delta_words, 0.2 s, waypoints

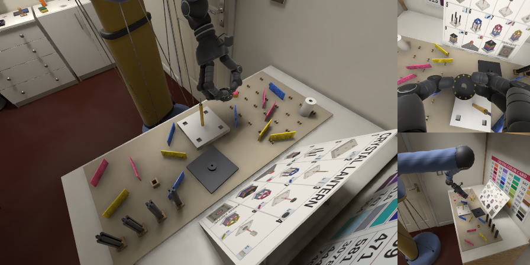R 64 409 465, 34 79 -51, -74 -11 -66, 36, tips 0 -30 159, 15 24 159, -15 34 162. Base. Camera 1472, -6 79 61, 100 7 0

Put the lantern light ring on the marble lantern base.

R left 50 up 14 near 1 cw 1 close 15t500506498i500500500m500490497 B500500500
